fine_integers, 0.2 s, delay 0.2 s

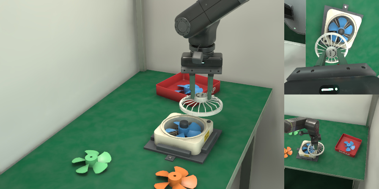R 505 -147 124, 0 0 -100, 95 30 0, 36. Camera 189 752 584, 45 -78 -43, -88 -47 -5
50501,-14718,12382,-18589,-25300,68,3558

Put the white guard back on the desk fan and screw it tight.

52560,-8678,11274,-7070,-30651,56,13
